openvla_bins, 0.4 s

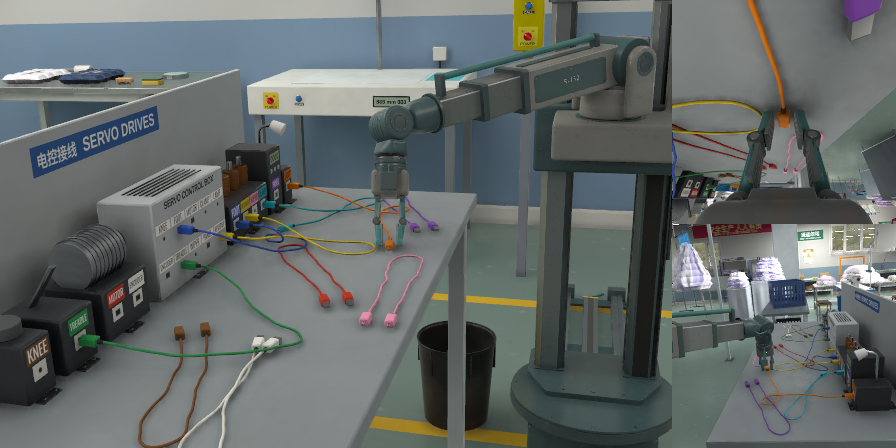R 106 28 1644, -2 100 -8, 99 1 -15, 26. Base. Camera 537, -4 -95 -30

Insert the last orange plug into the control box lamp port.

128 128 128 128 128 128 3 128 128 128
